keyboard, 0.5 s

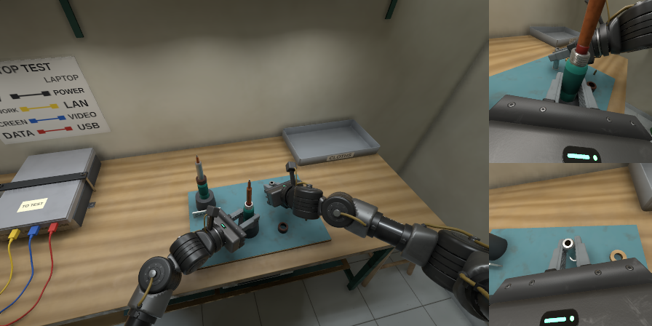R 88 609 516, -36 56 74, 90 0 43, 17. L 20 583 387, 73 19 66, 67 0 -74, 29. Camera 665, 0 69 72, 100 0 0

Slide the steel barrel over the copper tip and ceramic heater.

R> a5 r89 s7 q1 x17 L> x29
